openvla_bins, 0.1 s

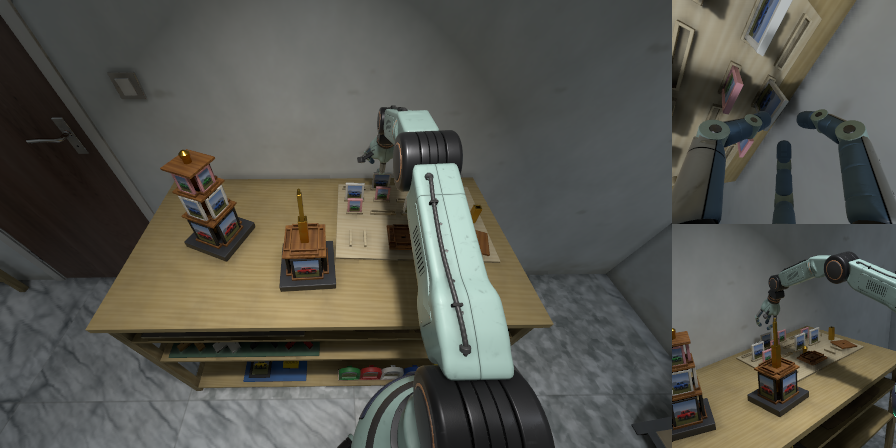R 157 -221 1028, 0 27 96, -3 -96 27, 34, tips 0 -25 146, 21 12 146, -22 13 146. Base. Head -34 47. Camera 764, 0 -68 -74

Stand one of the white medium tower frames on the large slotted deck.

134 128 138 129 130 131 62 128 128 128 128 128 128 128 128 128 128 128 128 128 128
